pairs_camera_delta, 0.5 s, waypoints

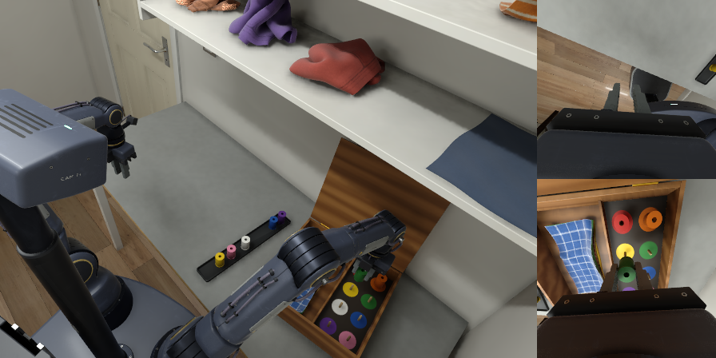R 277 278 1027, -10 70 71, 80 48 -36, 29. L -460 -22 1084, -10 70 70, 87 40 -28, 23. Base. Camera 1835, 10 -70 -70

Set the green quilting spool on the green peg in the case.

R: position x=+43 y=+47 z=-4 rotation rx=-0.1 ry=+0.2 rz=-0.1 grip=-5 | L: position x=+0 y=+0 z=+0 | base forward=+0 left=+0 turn_left=+0.0
